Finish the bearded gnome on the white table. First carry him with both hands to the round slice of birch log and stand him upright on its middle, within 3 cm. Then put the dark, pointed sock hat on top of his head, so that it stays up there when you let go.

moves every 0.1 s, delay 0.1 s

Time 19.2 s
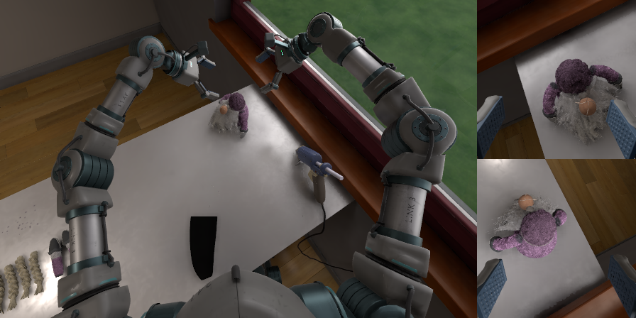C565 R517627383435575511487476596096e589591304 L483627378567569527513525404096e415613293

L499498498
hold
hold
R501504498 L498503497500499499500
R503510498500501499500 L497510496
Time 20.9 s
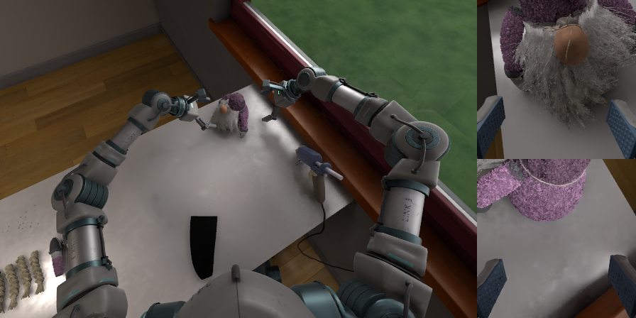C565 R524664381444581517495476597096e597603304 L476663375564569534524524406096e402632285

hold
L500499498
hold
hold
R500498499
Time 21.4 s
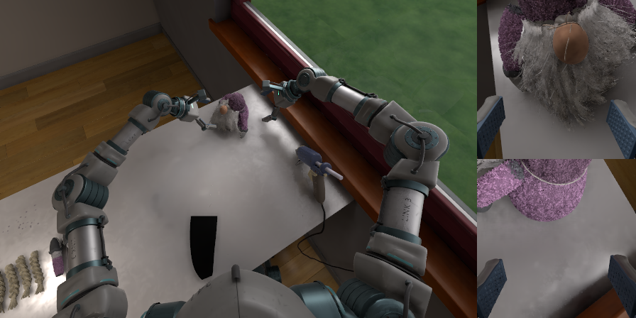C565 R524664382444581517495476597096e597603304 L476664375564569534524524406096e402633285

hold
R500498499
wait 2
R497500498 L502500499
R493502498500500501500 L506503500
R488506498500499503500 L511506502
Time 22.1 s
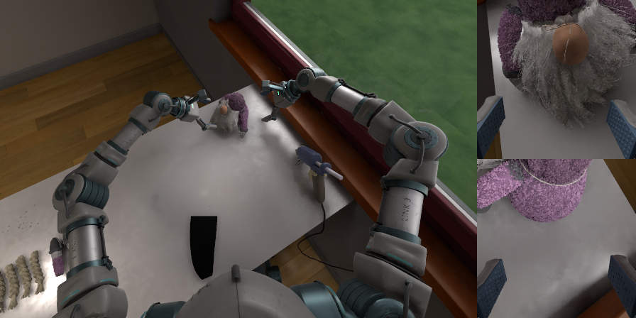C565 R523664381444581517495476597096e596604305 L477664375564569534524524406096e403633286

R485507499500499505500 L515507503
R481508499500499506500 L519507503
R479507498500499506500 L521507503
R477506497500498507500 L521506504
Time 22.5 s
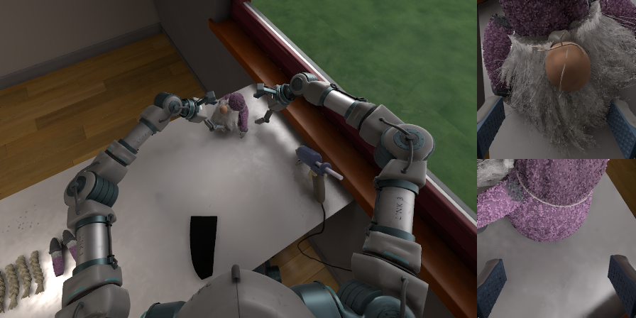C565 R515668381437576516495476597096e593609306 L485668377564569534524524406096e409635288

R478504497500498507500 L520504504
R481503498500499506500 L518502503
R484501498500499505500 L515501502
R489501498501499504500e491507503 L511500501
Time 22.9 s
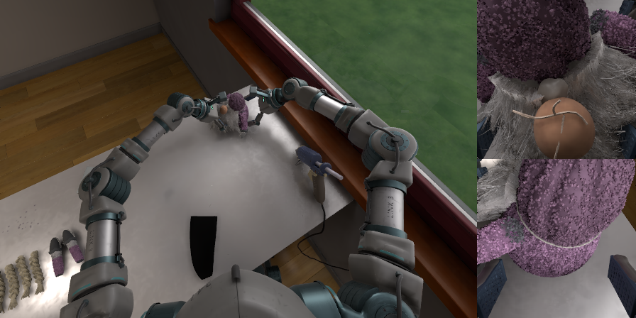C565 R506670381430570513495476597096e590615308 L493671379564569534524524406096e416635291

R493500498501500502482e492505504 L507499500501500500482
R496497498500500501500e494504502
R498496498500500500463 L500496499500500500462
R499495500
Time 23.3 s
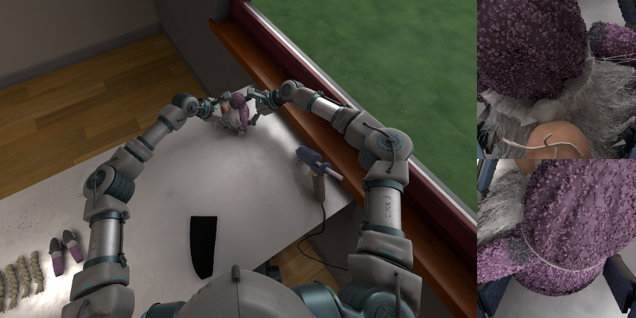C565 R505671380429569513495476597084e589615308 L494670380564569534524525406082e417635292

L502497498
R498497498
hold
hold
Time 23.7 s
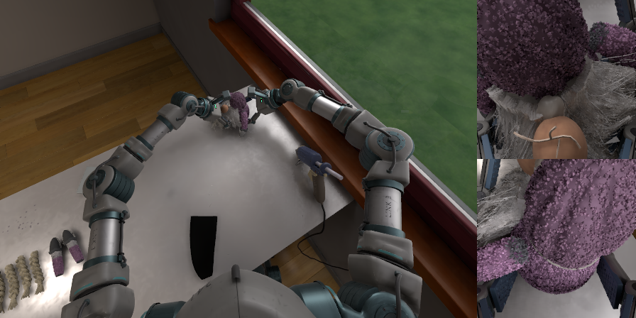C565 R505670381429569514495476597078e590615308 L494670380564569534524525406076e417635292

R497494498 L502496497
R497491498 L502492497
R497483499 L502484498
R498476498 L503477497
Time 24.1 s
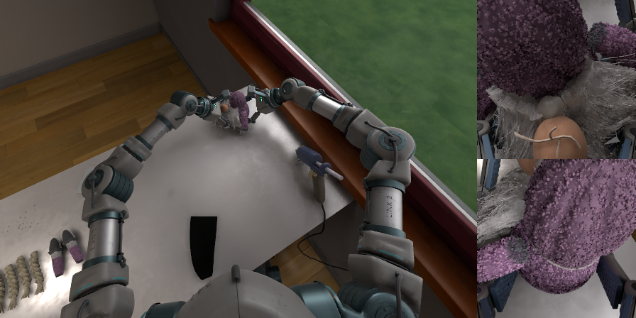C565 R505667380429569513495476597078e590613307 L494667379564569534524524406076e417633292

R498467498 L503469497
R497460498500500501500 L502462498
R497454498e495481500 L502456498
R497452498e493478500 L502454498
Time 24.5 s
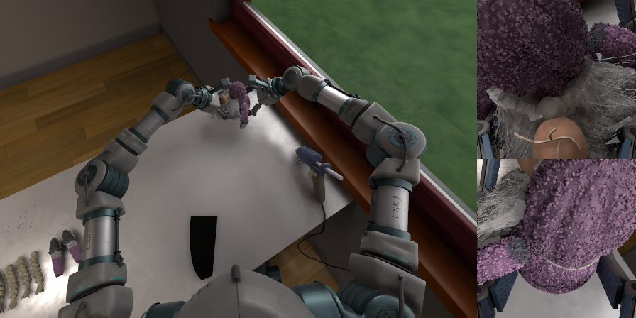C565 R505653380429569514495476597078e591606307 L494653379564569534524524406076e417626293

R497455498 L502457498
R497462497 L502464498
R497472498 L502473498
R497480498 L502482498
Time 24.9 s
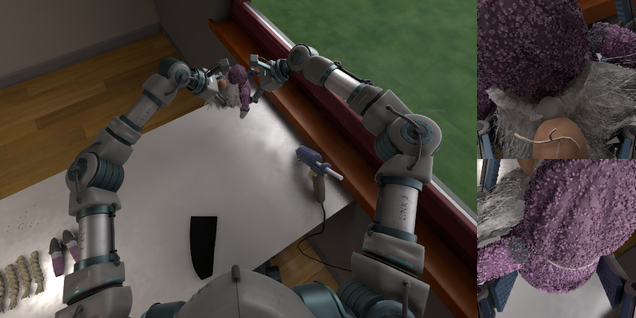C565 R505638380429569514495476597078e590598306 L494638379564569534524524406076e417618294

R497488498 L502490498
hold
hold
hold
B500501500
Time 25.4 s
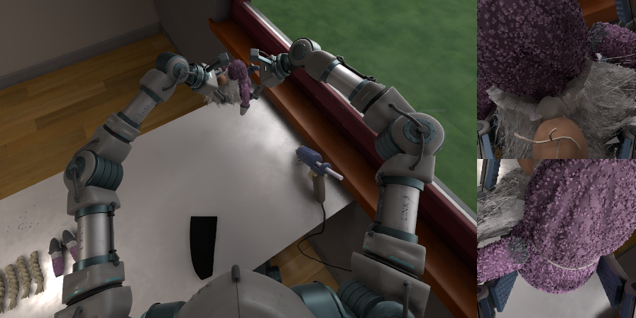C565 R505636380429569513495476597078e590597306 L494636379564569534524524406076e418617294

B500502501
B499503501
B498504502
B498504502
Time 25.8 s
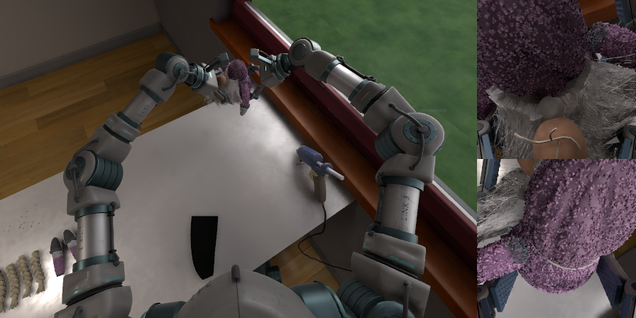C565 R505636380429569513495476597078e589597305 L494636379564569534524524406076e417617294

B498505502
B498506503
B498507504
B497507504
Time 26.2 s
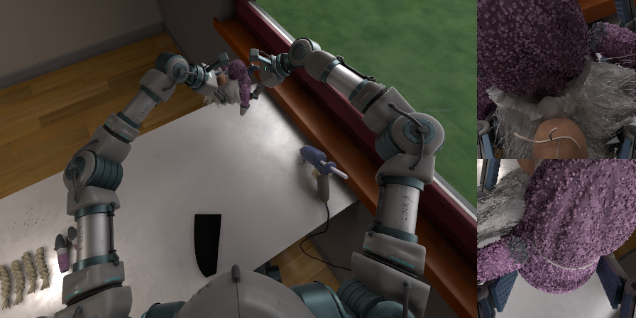C565 R505636380429569513495476597078e590597306 L494636379564569534524524406076e418617294

B497508504
B497508504
B496509504
B496510505
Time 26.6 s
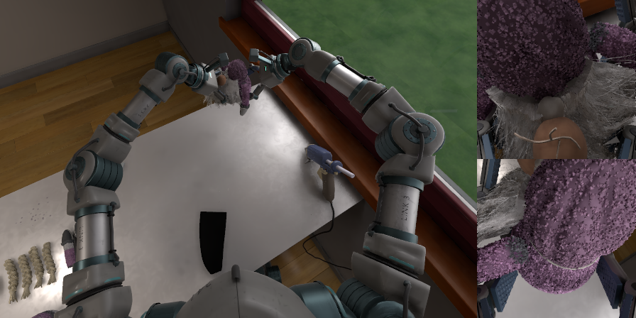C565 R505636380429569513495476597078e590597305 L494636379564569534524524406076e417617294

B496510505
B496510505
B496510505
B496510505
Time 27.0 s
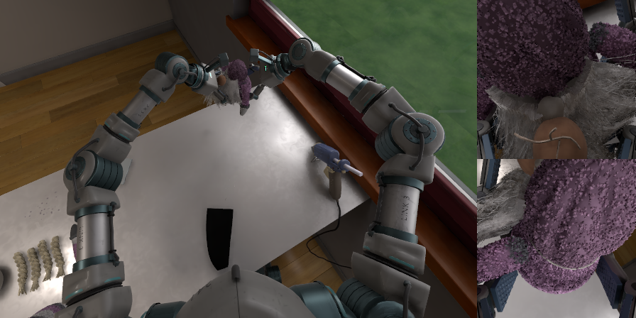C565 R505636380429569513495476597078e590597306 L494636379564569534524524406076e418617294

B496509505
B496509505
B497509505
B497509505
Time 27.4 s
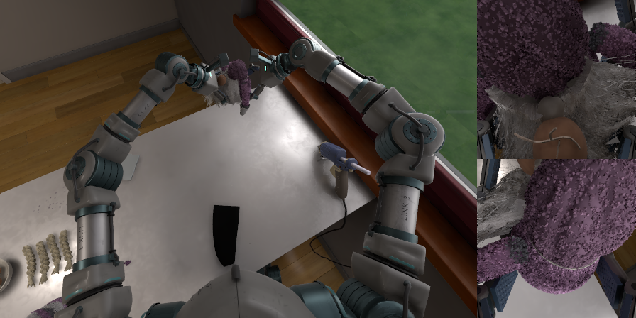C565 R505636380429569513495476597078e590597306 L494636379564569534524524406076e417617294

B497509504
B497508504
B497508504
B497507504
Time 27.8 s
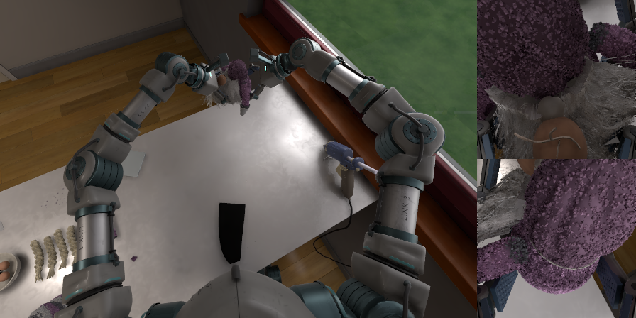C565 R505636380429569513495476597078e591597306 L494636379564569534524524406076e418617294

B497506503
B498505502
B499504502
B499503502
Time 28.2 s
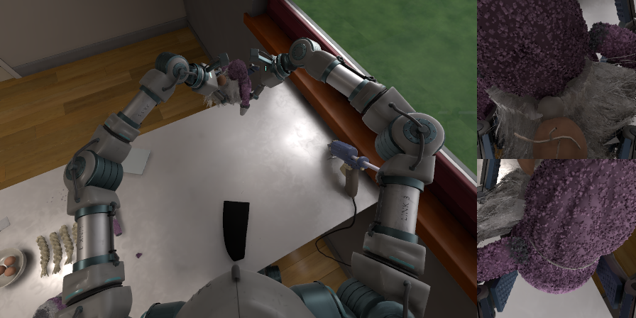C565 R505636381429569513495476597078e590597306 L494636379564569534524524406076e418617294

B499502501
hold
hold
B499501501
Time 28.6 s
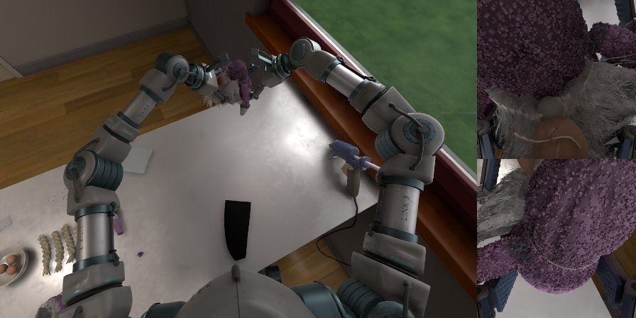C565 R505636381429569513495476597078e590597306 L494636379564569534524524406076e418617294

B499502501
B499504502
B498505502
B498506503
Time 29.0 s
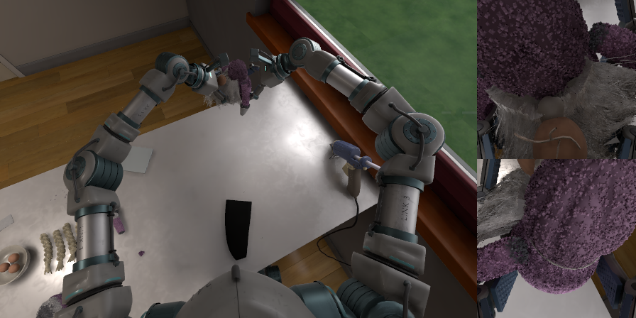C565 R505636380429569513495476597078e589597305 L494636379564569534524524406076e417617294

B498507504
B497508504
B496508504
B496508504
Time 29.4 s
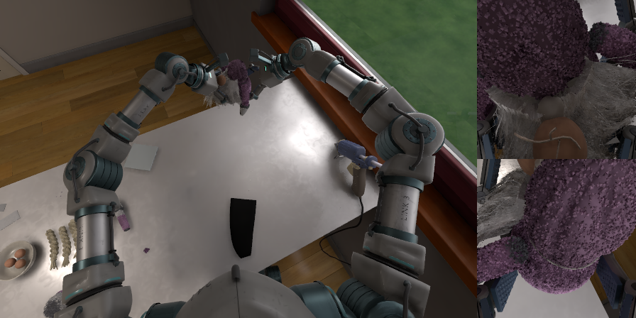C565 R505636380429569513495476597078e590597306 L494636379564569534524524406076e417617294

B497509505
B497510505
B496510505
B496510505
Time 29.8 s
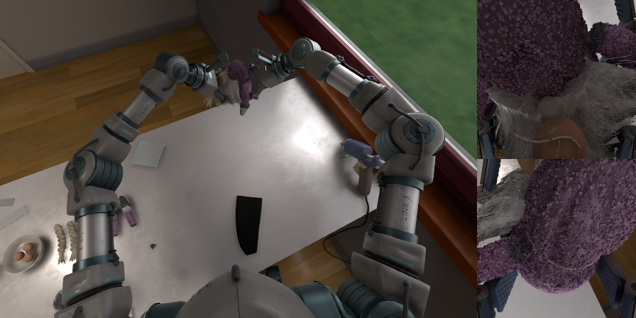C565 R505637380429569513495476597078e590597305 L494636379564569534524524406076e417617294

B496509505
B496509504
B497508504
B497508504
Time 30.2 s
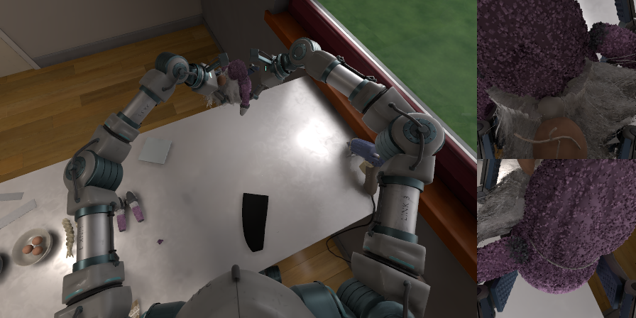C565 R505636381429569513495476597078e590597306 L494636379564569534524524406076e418617294

B497507504
B498506503
B499504502
B499503502
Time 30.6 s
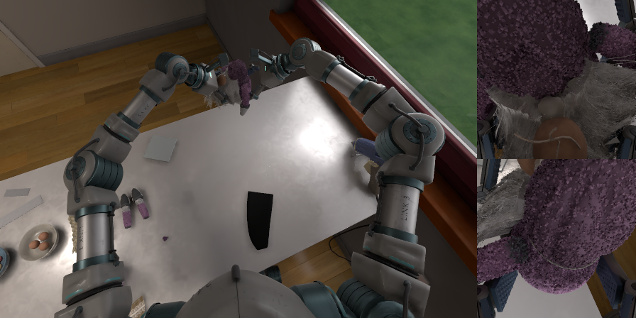C565 R505636381429569514495476597078e590597306 L494636379564569534524524406076e418617294

B499502501
hold
B499501501
B499503502
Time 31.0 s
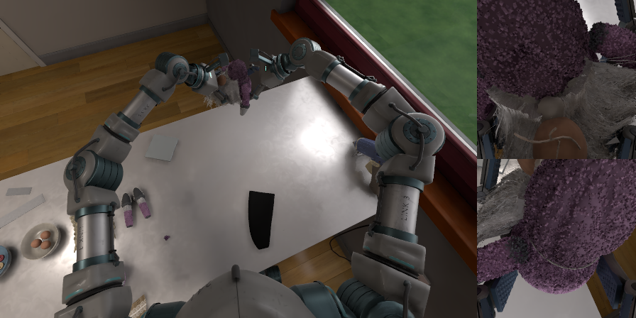C565 R505636380429569513495476597078e590597306 L494636379564569534524524406076e418617294

B498505502
B498506502
B497507503
B497508504
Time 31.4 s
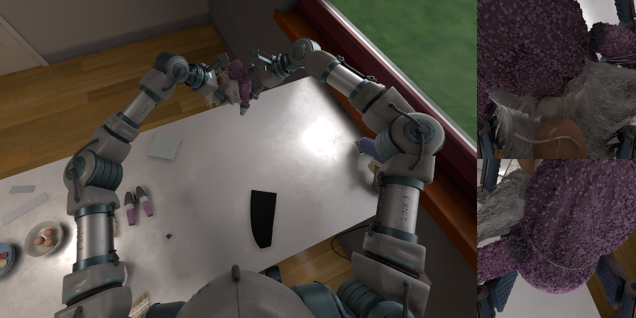C565 R505636380429569513495476597078e589597306 L494636379564569534524524406076e417617294

B496509505
B496509505
B497509505
B497508504
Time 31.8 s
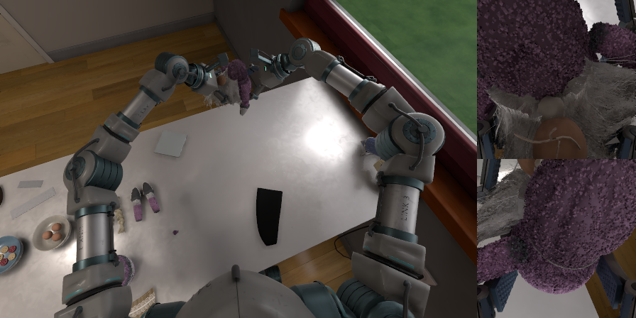C565 R505636381429569513495476597078e590597306 L494636379564569534524524406076e417617294

B497507503
R498496497 B498506503
B499504502
hold
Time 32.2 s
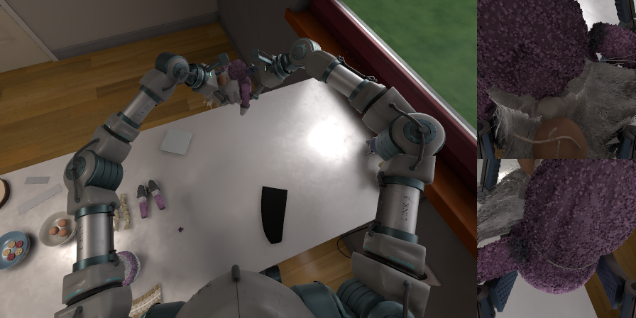C565 R505636380429569514495476597078e591597306 L494636379564569534524524406076e418617294

B499501501
hold
B500502501
B500504502
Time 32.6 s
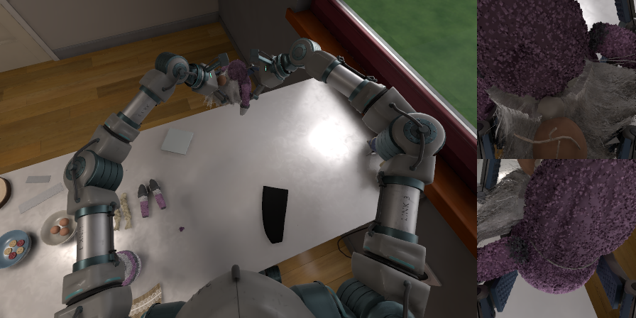C565 R505636380429569514495476597078e590597306 L494636379564569534524524406076e417617294

B499505502
B499505502
B499506503
B499507504
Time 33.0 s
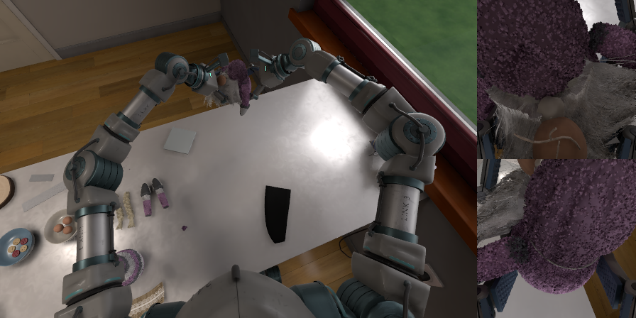C565 R505636380429569514495476597078e590597306 L494636379564569534523524406076e418617294

B498508504
B498509504
B498509504
B499510505
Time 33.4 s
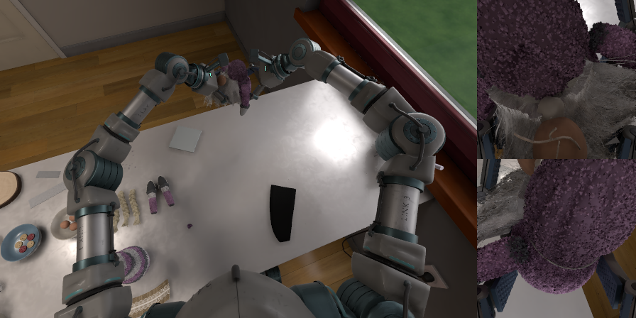C565 R505636380429569514495476597078e590597306 L494636379564569534524524406076e418617294

B499510505
B498510505
B498510505
B498511505
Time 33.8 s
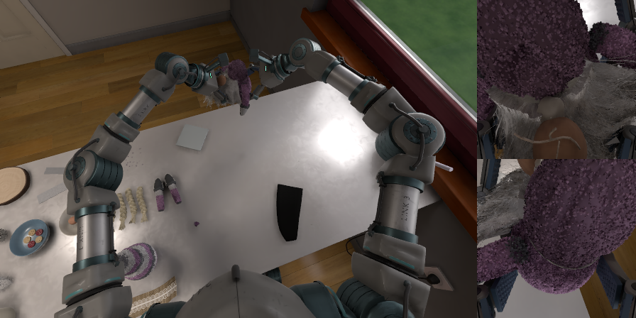C565 R505636380429569514495476597078e590597306 L494636379564569534524524406076e417617294

B498511505
B498510505
B498509505
B498509505
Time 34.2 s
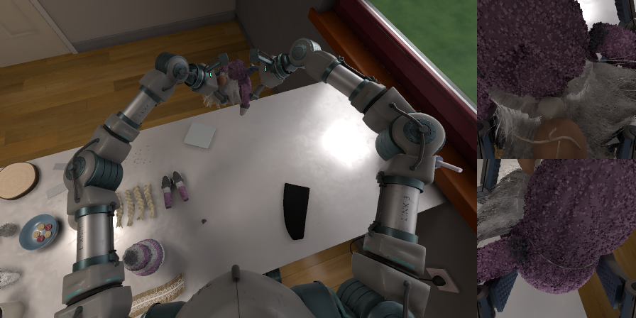C565 R505636380429569514495476597078e590597306 L494636379564569534524524406076e418617294

B499509504
B499508504
B499507504
B498507503
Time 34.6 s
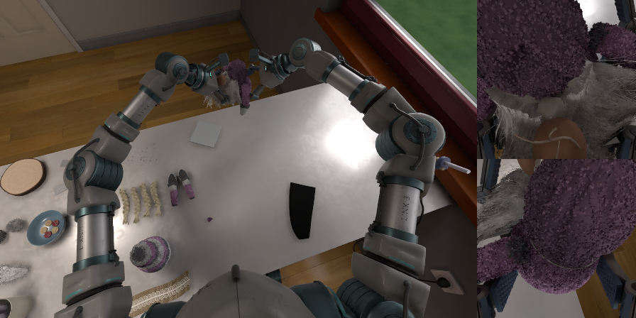C565 R505636380429569514495476597078e590597305 L494636379564569534524524406076e418617294

B499506502
B499504502
B500503502
B500502501
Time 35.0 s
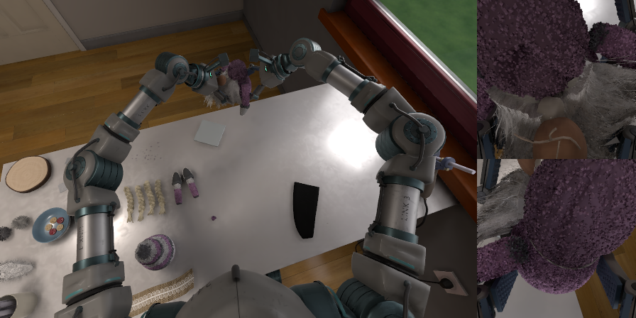C565 R505636380429569514495476597078e590597306 L494636379564569534524524406076e418617294

B500502501
hold
B499501500
B499502501
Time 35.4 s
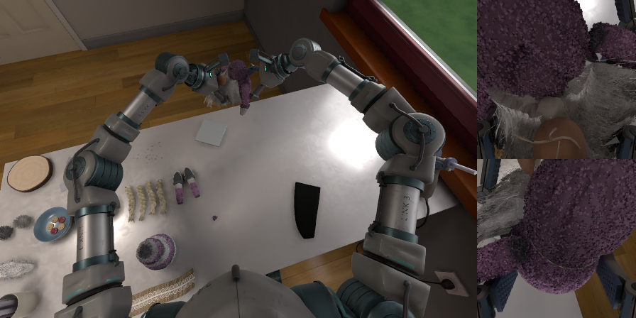C565 R505636380429569514495476597078e590597306 L494636379564569534524524406076e418617294

B499504502
B499506503
B499507503
B499508504
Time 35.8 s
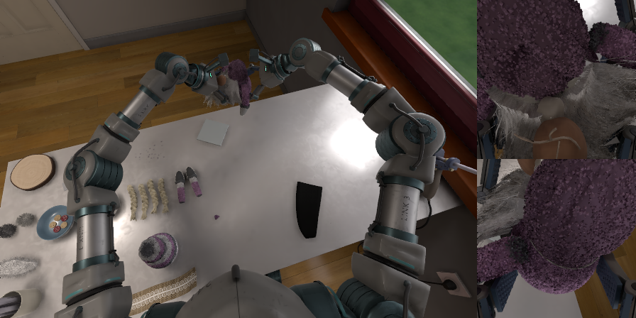C565 R505636380429569514495476597078e589597306 L494636379564569534524524406076e417617294

B499509504
B498509504
B498509505
B498510505
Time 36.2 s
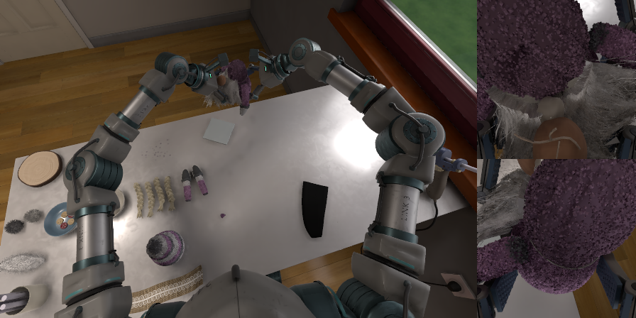C565 R505636380429569514495476597078e590597306 L494636379564569534524524406076e417617294

B498510505
B498510505
B499510505
B499510505
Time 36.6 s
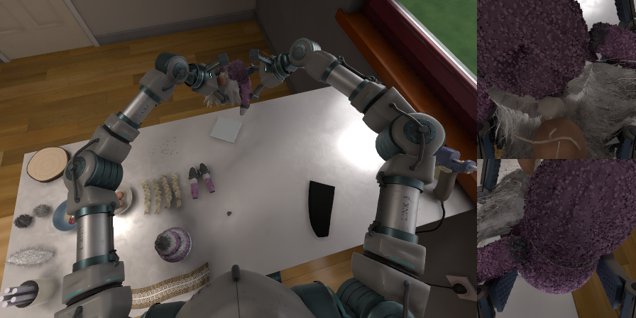C565 R505636380429569514495476597078e590597306 L494636379564569534524524406076e417617294

B498509504
B498508504
B499506503
B499505503
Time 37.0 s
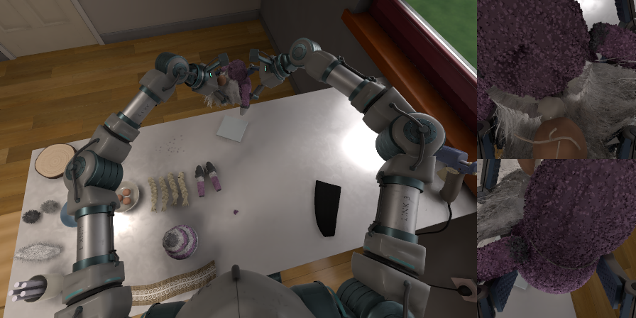C565 R505636380429569514495476597078e591597306 L494636379564569534524524406076e418617294

B499504502
B499503501
hold
B500501501
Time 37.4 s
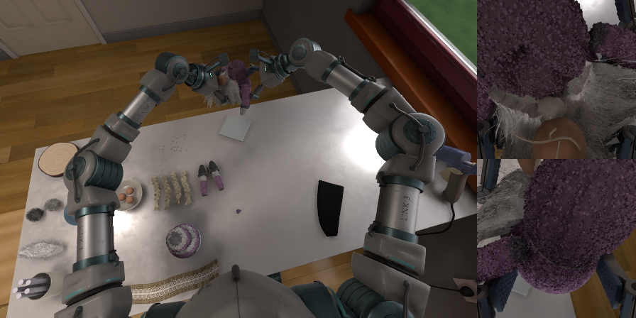C565 R505636380429569514495476597078e590597306 L494636379564569534524524406076e418617294

B500502501
B500504502
B499505502
B499507503
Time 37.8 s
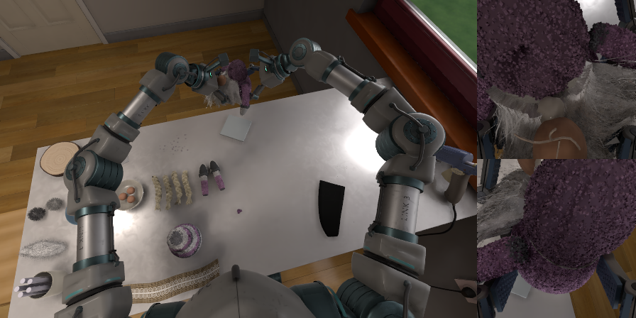C565 R505636380429569513495476597078e590597305 L494636379564569534524524406076e417617294

B499508504
B498509504
B498509504
B498510505
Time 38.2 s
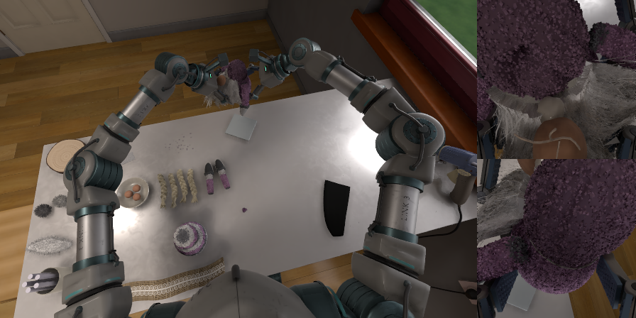C565 R505636380429569514495476597078e590597306 L494636379564569534524524406076e417617294

B498510505
B498509505
B499509505
B499508504
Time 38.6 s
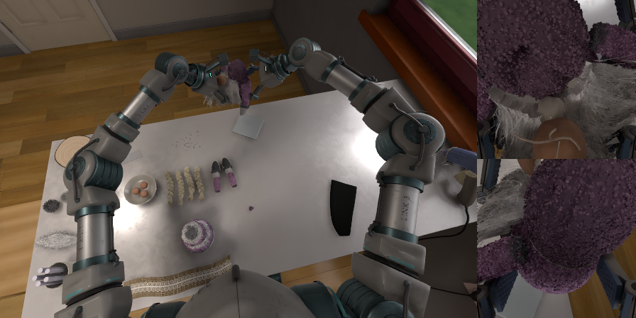C565 R505636380429569514495476597078e591597306 L494636379564569534524524406076e418617294

B499507503
B499505503
B499504502
hold
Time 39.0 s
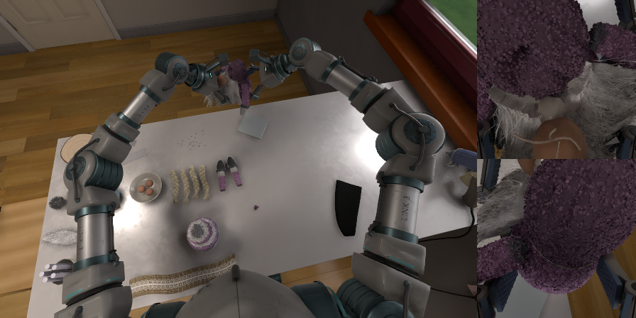C565 R505636380429569514495476597078e590597306 L494636379564569534524524406076e418617294

hold
B500501501
B500503502
B500505502
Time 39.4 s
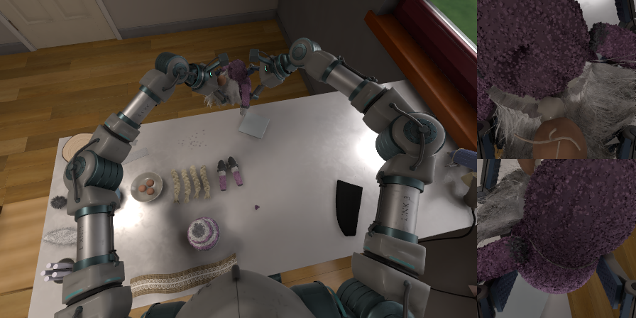C565 R505636380429569514495476597078e590597305 L494636379564569534524524406076e417617294

B500506502
B500507503
B500508504
B500509504
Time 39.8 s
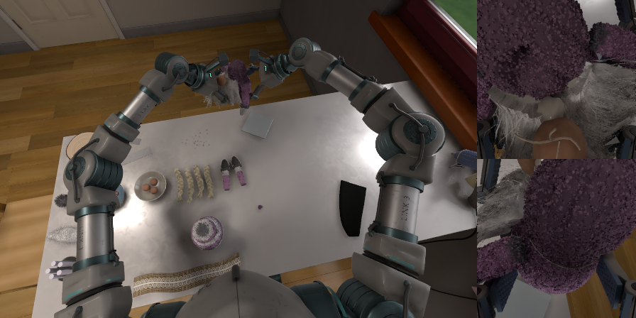C565 R505636380429569514495476597078e589597306 L494636379564569534524524406076e417617294

B501509504
B501509505
B500510505
B500511505
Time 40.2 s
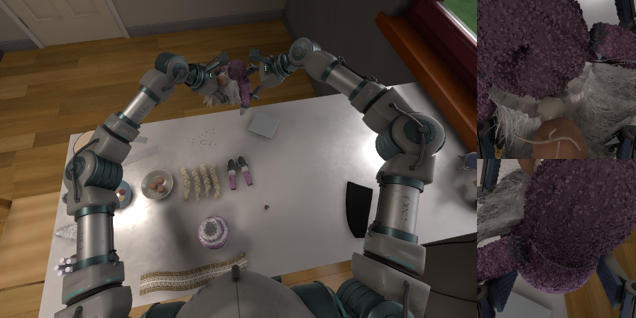C565 R505636380429569514495476597078e591597305 L494636379564569534524524406076e418617294

B500510505
B500510505
B500509504
B500508503
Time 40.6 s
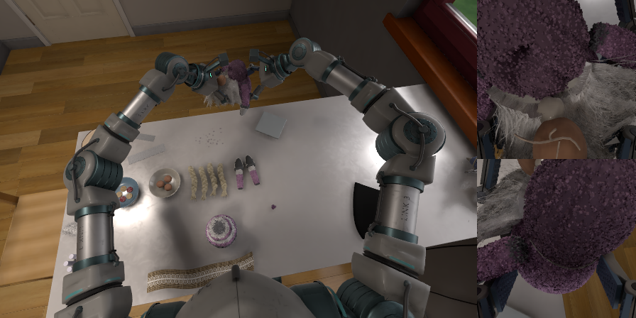C565 R505636380429569514495476597078e590597306 L494636379564569534524524406076e418617294

B500507504
B500506503
B500505502
B500504502
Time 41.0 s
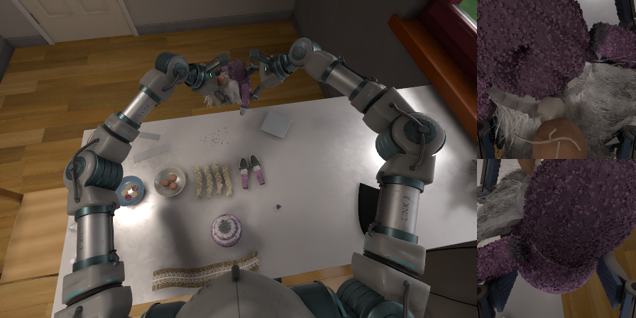C565 R505636380429569514495476597078e590597306 L494636379564569534524524406076e418617294

hold
hold
B500501500
B501502501
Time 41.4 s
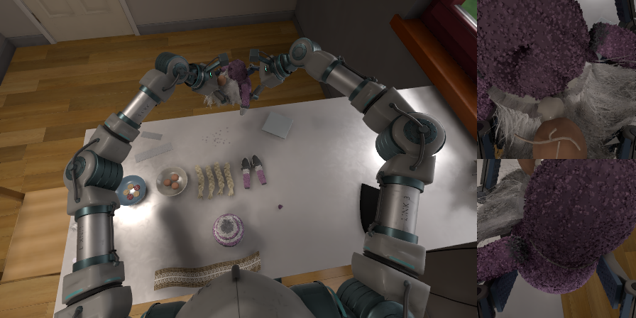C565 R505636380429569514495476597078e590597306 L494636379564569534524524406076e418617294

B501504502
B500506503
B500508503
B500508504
